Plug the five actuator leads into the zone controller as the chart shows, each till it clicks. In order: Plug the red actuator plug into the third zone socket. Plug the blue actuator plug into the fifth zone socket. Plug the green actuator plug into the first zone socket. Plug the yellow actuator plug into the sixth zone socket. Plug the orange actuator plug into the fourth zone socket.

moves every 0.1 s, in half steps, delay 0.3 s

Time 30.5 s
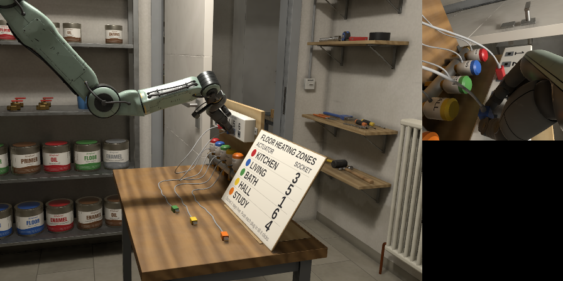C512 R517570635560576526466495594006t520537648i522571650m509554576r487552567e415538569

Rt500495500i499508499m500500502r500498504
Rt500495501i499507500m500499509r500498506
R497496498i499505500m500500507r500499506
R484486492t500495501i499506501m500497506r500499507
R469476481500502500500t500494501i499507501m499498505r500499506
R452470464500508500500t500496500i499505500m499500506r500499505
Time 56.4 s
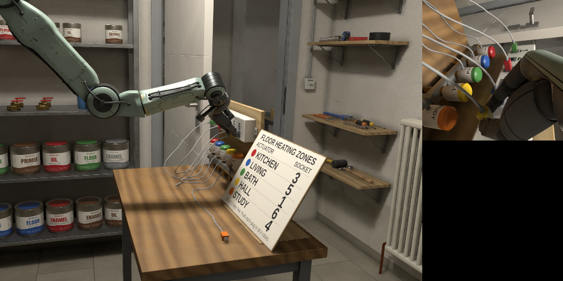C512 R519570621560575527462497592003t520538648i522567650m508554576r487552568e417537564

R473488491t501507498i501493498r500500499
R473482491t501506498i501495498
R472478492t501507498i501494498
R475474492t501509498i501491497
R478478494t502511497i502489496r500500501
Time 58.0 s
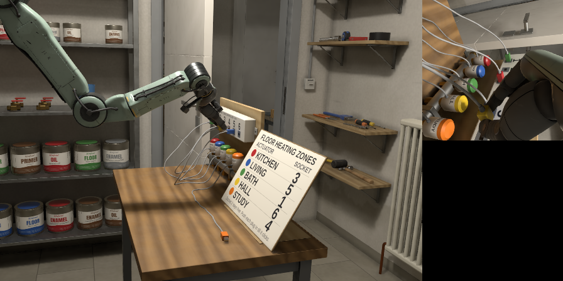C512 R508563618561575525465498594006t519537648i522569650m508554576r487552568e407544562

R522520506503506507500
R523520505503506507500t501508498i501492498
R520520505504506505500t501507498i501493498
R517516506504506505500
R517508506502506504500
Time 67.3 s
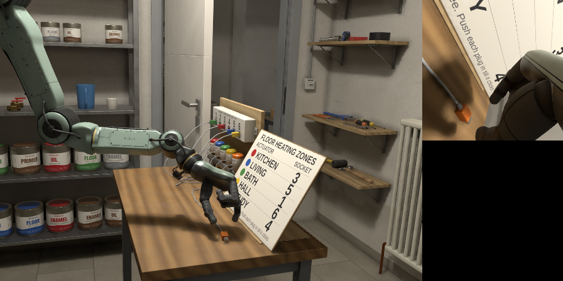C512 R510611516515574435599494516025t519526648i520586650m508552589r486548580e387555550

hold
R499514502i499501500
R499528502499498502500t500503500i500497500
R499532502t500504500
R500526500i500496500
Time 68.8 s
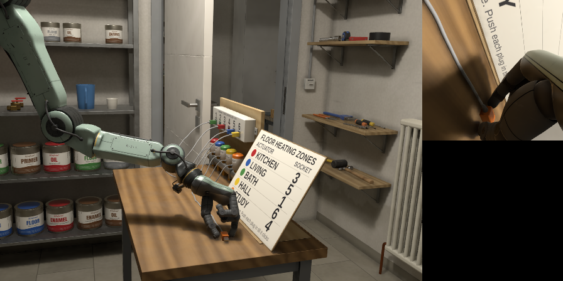C512 R510621516515574435598495517012t518534648i521577650m508552589r486548580e389554550

Rt501504500i500496500
Rt501505500i500495500
R500498500t502504499i501497499
R499484502t502510497i502490497m500500497r500501497
R498466508t502512496i502488495m500500496r500500496
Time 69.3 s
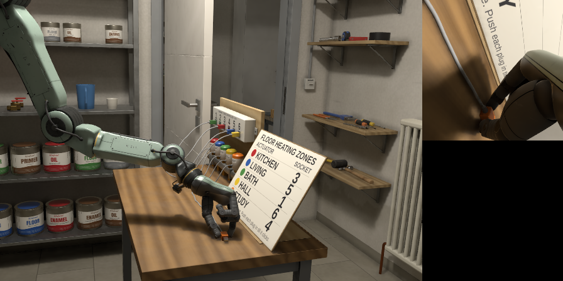C512 R510621516515574435598495517006t518538649i521572650m508552590r486548580e389554550

R494448522t501507498i501493498
R488436535502496501500m500500496r500500496
R483430555500486500500t501508498i501493498m500500496
R479428569500476500500t501510498i501491497m500500496r500500497
R475436579499468502500t501511497i501489496m500500496r500501497
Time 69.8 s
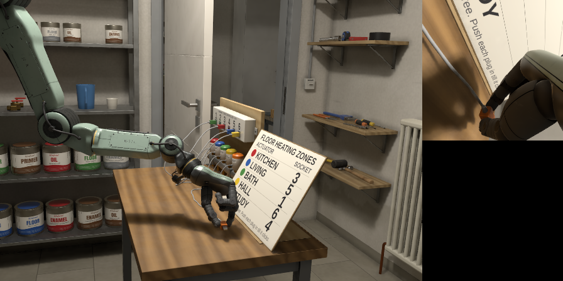C512 R509613519516574435598495518004t519539648i522571650m508552586r486548576e387555550

R474442580500464500500t501513496i502487496m500500496r500501497
R475450579500464500500t502515495i503486495m500500496r500501497
R476456577500464500500t502517495i503484495m500500497r500501497
R479460576502464501500t502516495i502484494m500501497
R480464575502464501500r500501498
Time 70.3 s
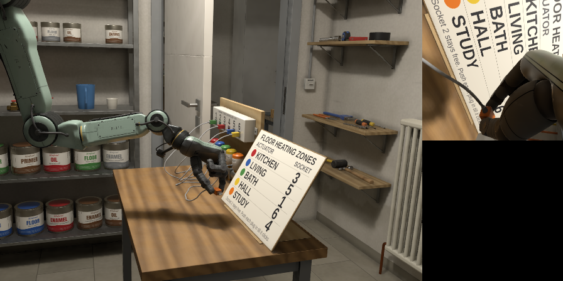C512 R503595540533574441590495543004t519539648i521571650m508553579r486549571e375558553

R482466571500464500500m500501499r500502499
R481470570500462500500
R482470571502462501500
R483470569502462501500
R486472569502464501500
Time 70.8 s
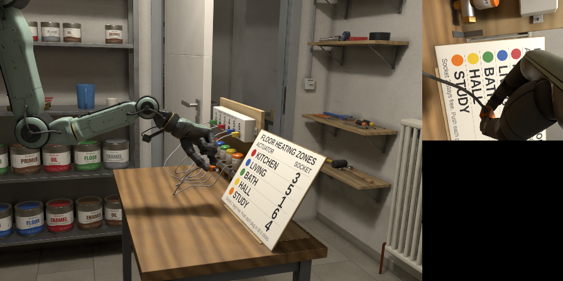C512 R498584561551574455570495571004t518540648i521571650m508554576r486552568e368560553

R486474569502464501500
R487474572502462501500
R487474572502462501500
R488476573500462500500
R489476575500462500500
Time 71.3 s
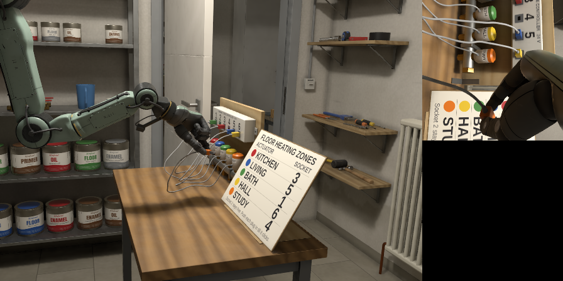C512 R494576581563574476541495591004t518540648i521571650m508554576r486552568e368560554

R491476576502464501500
R493476580502464501500
R493476587502462501500
R498476592502462501500
R501478594502464501500
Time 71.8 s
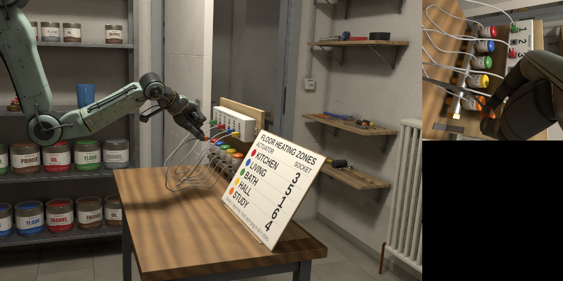C512 R491569602568574498508495600004t518540648i521571650m508554576r486552568e375558556

R505480595502468501500
R513482590502474501500
R519488580500482500500
R523494566500490500500
R527498552
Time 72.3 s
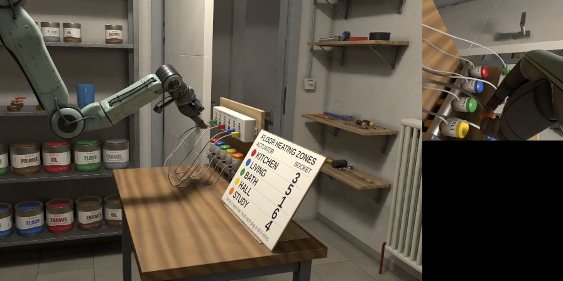C512 R491563628564574520476495597004t518540648i521571650m508554576r486552568e389554563

R529500534502500501500
R526502518
R516502508
R506500501t503510497i502489496
Rt502506498i501494498r500500499
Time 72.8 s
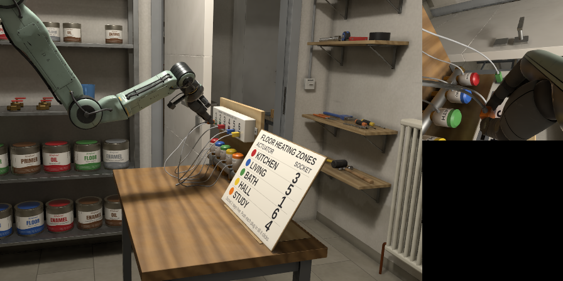C512 R498563643562574524470495595004t518540648i521571650m508554576r486552568e400547571

hold
hold
hold
hold
hold
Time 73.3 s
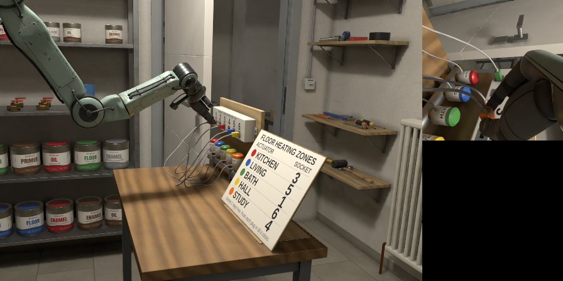C512 R499563644563574524470495595005t519539648i521571650m508554576r486552567e401546571

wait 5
R508510502
R517518506
R521522508
R521522508502502501500t501508498i501493498
R519522507
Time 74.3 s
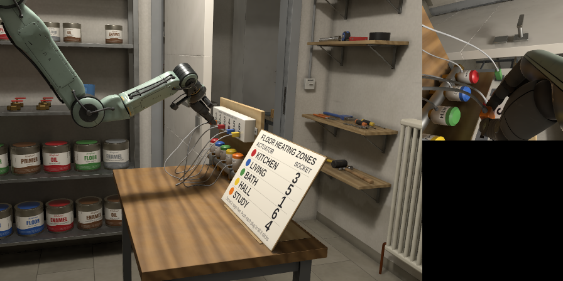C512 R500564644563574524470495595005t519539648i521571650m508554576r486552567e402546571

R517518506500502500500t502507498i501494498
R516510505t502509498i501492498
R514502504t502507498i501494498
R514500504t501507499
R511500505i501493498
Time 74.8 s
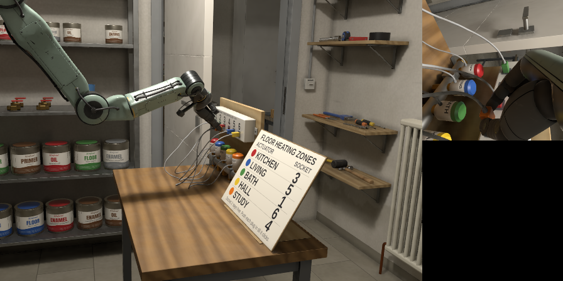C512 R506570646562575524471494596005t519539648i522571650m508554576r486552567e405544573

R511500505
R511498505500498500500
R511500502500494500500
R509502501500494500500t501508498i501493498
R508502502t500510497i501491497
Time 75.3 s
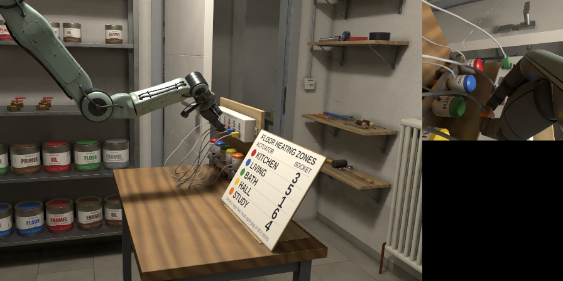C512 R509570647562575523471494596005t519539649i522571650m508554576r486552567e408542574

Rt500511497i501489497
R506500501t500513496i502487496
Rt500514495i502485495
Rt501520493i504480492r500500501
R508500502500498500500t502531487i506469485m500500501
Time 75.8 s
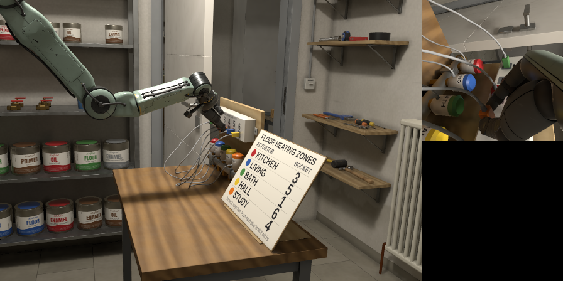C512 R510570647561575525468494595004t520539648i521571650m508554576r486552567e410540574

R511502505t503536484i507465482
R513502506500496500500t504537484i506465482
R513502506500494500500
R517504506m500500499
R521504508500496500500
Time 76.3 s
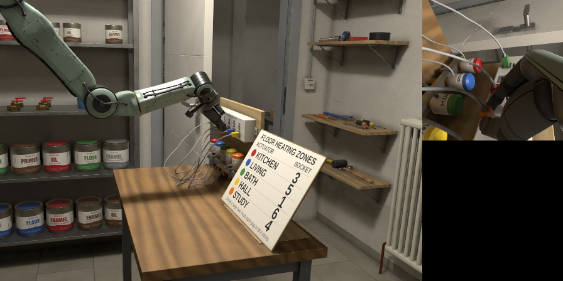C512 R511570647561575526467494594003t520540648i522570649m508554576r486552568e411539574

R523504509501496498500
R525506508501496498500
R519506507
hold
R519508507
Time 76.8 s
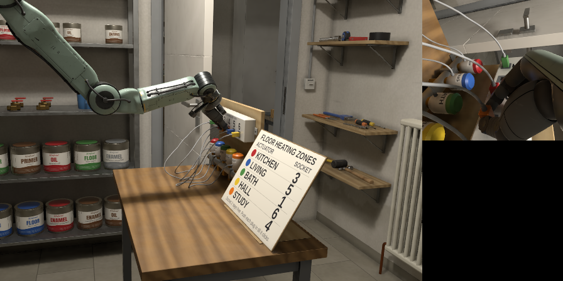C512 R513570648560575529463494593003t521540648i522570649m508554576r486552568e415537575

R517508506500502500500
R510504506500508500500
R502502504501514498500
R498502503501512498500
R495500501500508500500
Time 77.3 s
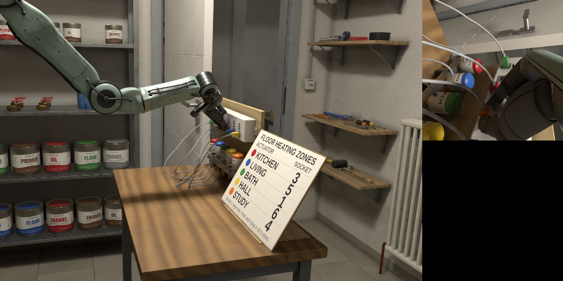C512 R513570648559575529463494593003t522540648i522570649m508554576r486552568e415536575

R496500500500504500500t505537483
Rt505534485i506467484r500500499
Rt505531488i505471487
Rt504524491i504477490
R497500501t503520493i503481492
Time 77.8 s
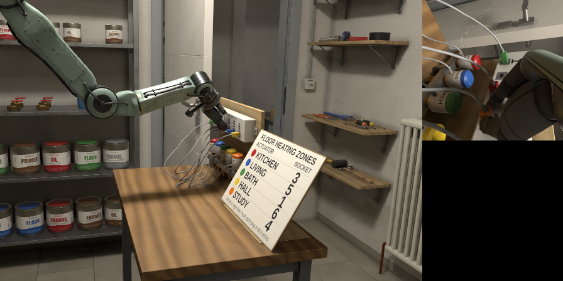C512 R513570648562575524471493596003t519540648i522570649m508554576r486552568e411539575

Rt501507498i501493498
R499500502t499500500i499500500
Rt500499500
R500500500i500501500
hold
Rt501499499i500503499
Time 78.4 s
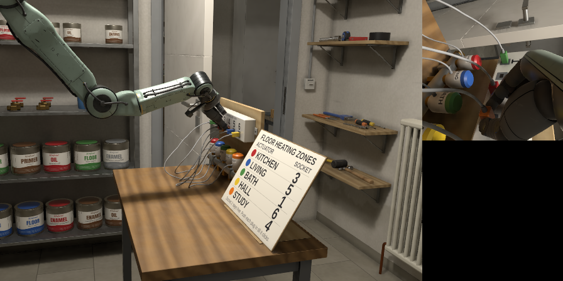C512 R513570648562575524471494595006t519538648i522571650m508554576r486552567e411539575

Rt501495500i499507500m500499503r500498504
R497498501t500497500i499504500m500499506r500498505
R486486496t500496501i499505501r500499506
R475472492t500494500i499506500m500497505r500499507
R459456487t500493500i499508500m500498505r500499506
R447446484m500498505r500499505
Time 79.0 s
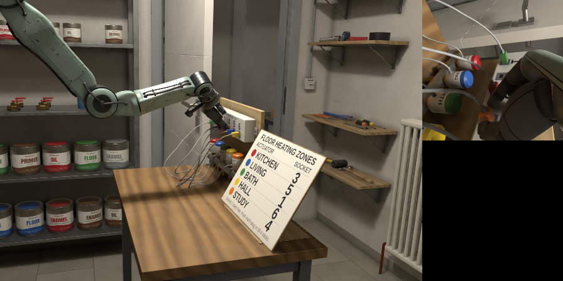C512 R512570648562575524471494595013t520534648i521578650m508553580r486550571e411539575

R435440479i499503500m500500503
R431440479m500501502
R435444479m500501502r500500501
R442450481
R451460484m500501502
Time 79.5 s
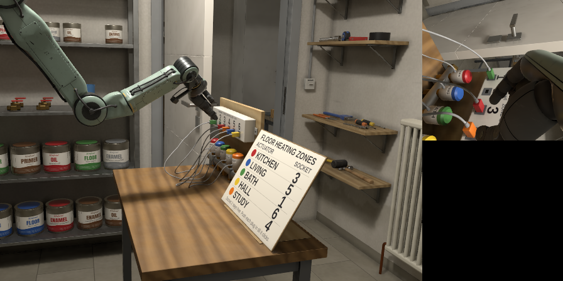C512 R498556643562575524471494595023t520527648i520586650m508550586r486549579e403545572

R458468488
R467474492m500501501
R476482493
R488492497
hold
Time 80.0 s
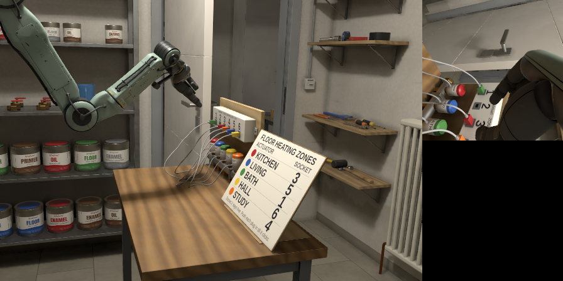C512 R484544639562575524471494596024t520526648i520586650m508552589r486549580e396549570

hold
hold
hold
hold
hold
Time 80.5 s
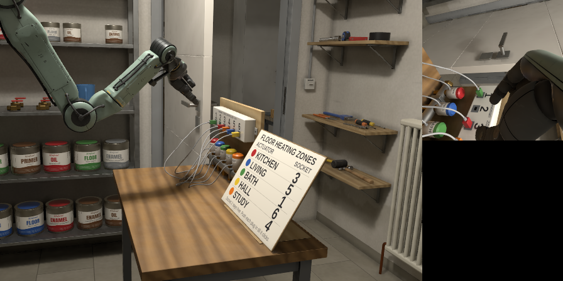C512 R482543638562575524471494595024t520526648i520586650m508552589r486549580e395550570

hold
hold
hold
hold
hold
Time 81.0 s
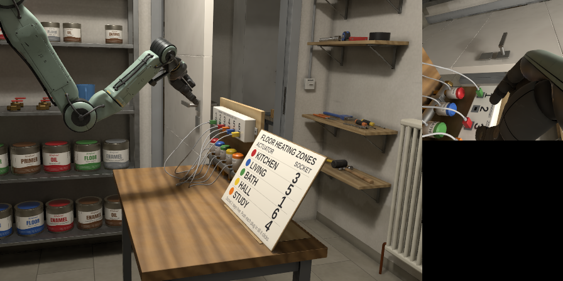C512 R482543638562575524471494595024t520526648i520586650m508552589r486549580e395550570

hold
hold
hold
hold
hold
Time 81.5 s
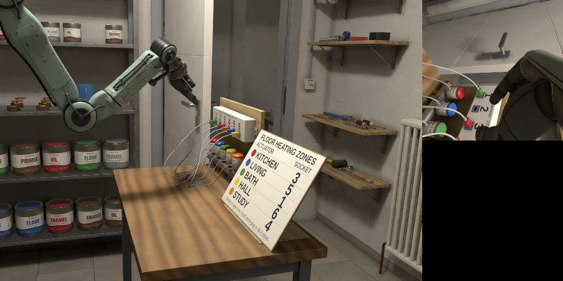C512 R482543638562575524471494595024t520526648i520586650m508552589r486549580e395550570

done
